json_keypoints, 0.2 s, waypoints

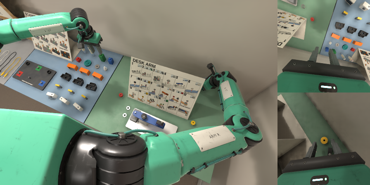R 595 -562 68, 37 40 -84, 73 -69 0, 50. L 622 47 321, 0 0 -100, 19 98 0, 37. Base. Camera 89 -326 968, 41 15 -90, 11 -99 -11
{"right": {"points": [550.3, -610.1, 169.0, 569.3, -538.1, 68.6, 620.4, -586.2, 68.2]}, "left": {"points": [622.2, 47.1, 441.0, 627.4, 75.1, 321.1, 616.6, 19.6, 321.0]}, "base": [0.0, 0.0, 0.000]}

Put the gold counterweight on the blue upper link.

{"right": {"points": [560.0, -598.0, 149.7, 580.4, -527.2, 48.7, 630.5, -576.4, 48.7]}, "left": {"points": [622.3, 46.9, 440.9, 627.4, 75.0, 321.0, 616.7, 19.5, 320.9]}, "base": [0.1, 0.1, 0.000]}
